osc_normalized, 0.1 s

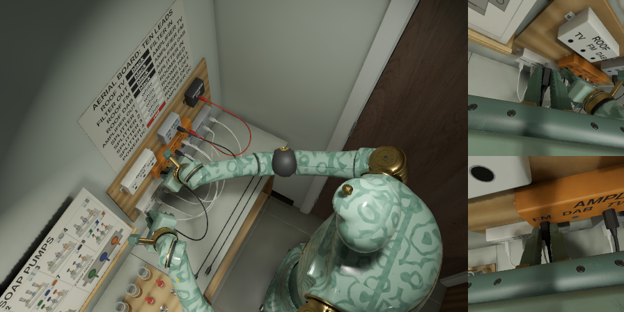R 675 21 292, 66 1 -75, 2 -100 1, 14. L 596 187 401, 71 -36 -61, -1 -87 50, 14. Base. Camera 191 357 1593, 22 -36 -91, -87 -49 -2

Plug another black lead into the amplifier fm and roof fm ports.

[0.006, 0.000, -0.001, -0.002, 0.004, 0.010, 1.00, 0.000, 0.000, 0.000, 0.000, 0.000, 0.000, 0.99, 0.000, 0.000, 0.000]
